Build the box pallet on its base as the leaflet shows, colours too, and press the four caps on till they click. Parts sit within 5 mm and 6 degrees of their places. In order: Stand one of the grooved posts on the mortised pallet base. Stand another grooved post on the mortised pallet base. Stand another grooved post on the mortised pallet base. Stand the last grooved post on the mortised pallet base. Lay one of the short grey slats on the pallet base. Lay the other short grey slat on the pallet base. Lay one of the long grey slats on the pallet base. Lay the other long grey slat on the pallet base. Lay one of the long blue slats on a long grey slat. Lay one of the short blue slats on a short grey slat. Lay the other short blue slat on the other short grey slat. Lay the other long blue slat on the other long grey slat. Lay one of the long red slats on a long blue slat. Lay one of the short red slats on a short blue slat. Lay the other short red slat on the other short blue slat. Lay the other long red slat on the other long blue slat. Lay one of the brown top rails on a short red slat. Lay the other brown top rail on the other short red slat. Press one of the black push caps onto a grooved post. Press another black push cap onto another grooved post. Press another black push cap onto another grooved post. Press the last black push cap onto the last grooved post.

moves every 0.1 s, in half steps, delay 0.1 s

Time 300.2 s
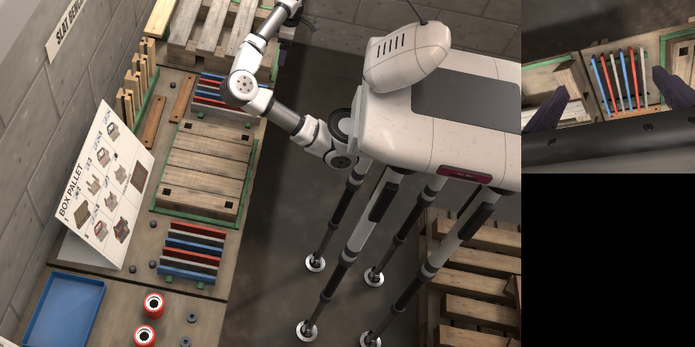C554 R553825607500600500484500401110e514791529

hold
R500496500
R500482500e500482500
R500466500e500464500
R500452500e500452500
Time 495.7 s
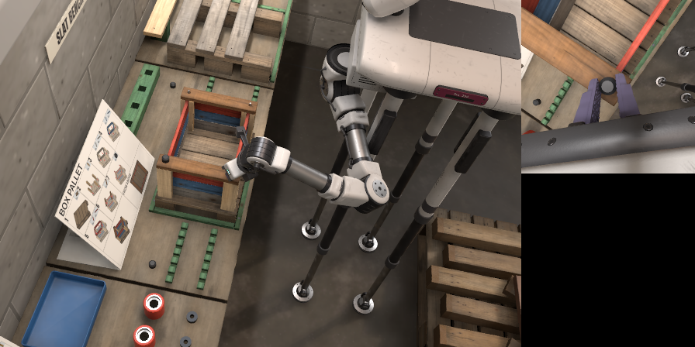C554 R515837490474591534581501558021e610824470

R498494500e503472494
R500490500e506468495
Re502482498
hold
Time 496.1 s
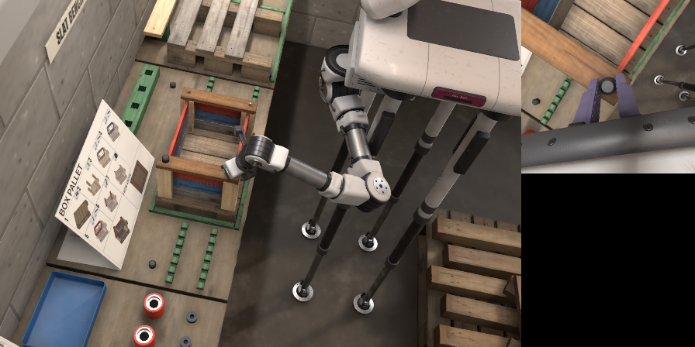C554 R514836490476591534581500558021e611821469

hold
hold
R500504500
R500508500
R500508500
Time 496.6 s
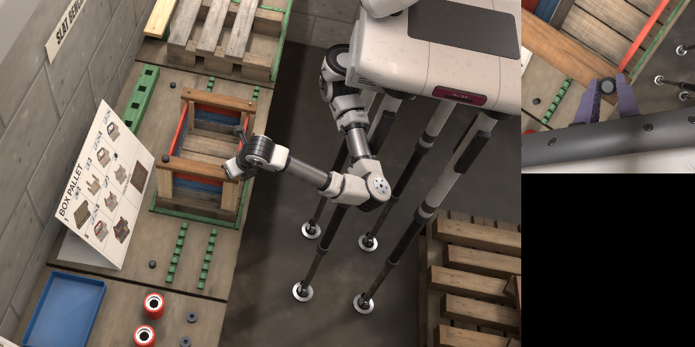C554 R514836490476591533581500558021e611821469

hold
hold
R500504500500500498519
hold
hold
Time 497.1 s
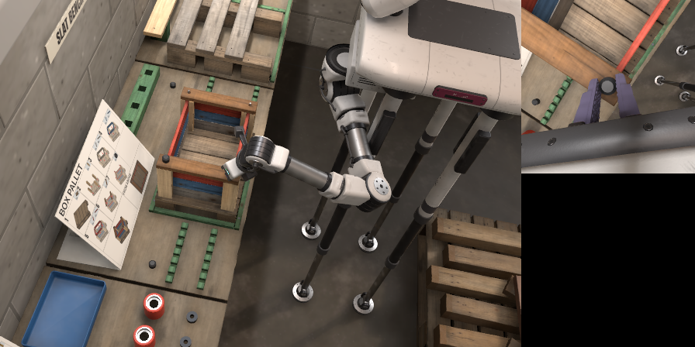C554 R515837490476591534581500558021e611821469

hold
R498504500500500500500
hold
R498490500
R498466500
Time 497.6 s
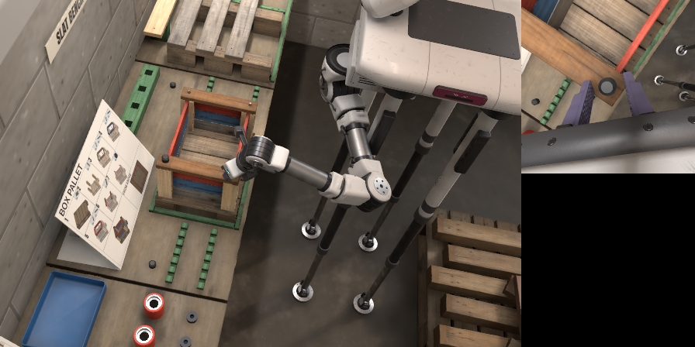C554 R515837490476591534581500558040e611821469

R494444495500498500500
R487436487498494500500
R470454471498486498500
R450490452498478498500
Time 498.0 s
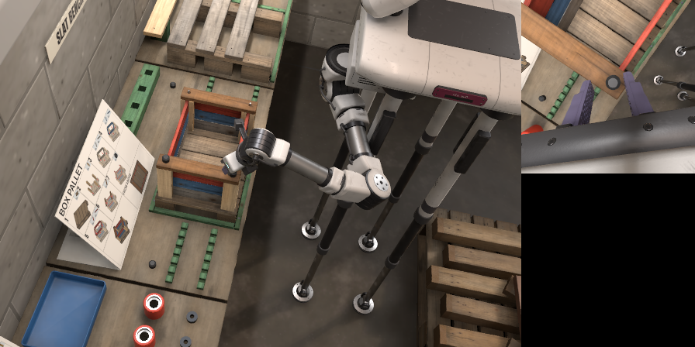C554 R513827489476591533580500560040e608815468

R435526436498472498500
R426548425498466498500
R422562423498464498500
R424570425498466500500
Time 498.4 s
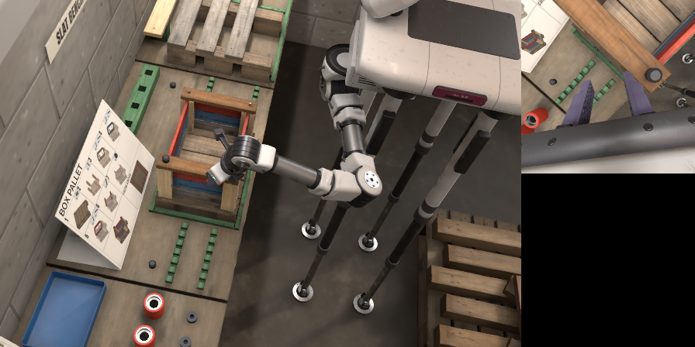C554 R501829477472592527567499574040e600812466

R428578428498466502500
R432584432498468502500
R437592436498470502500
R441596441498472502500
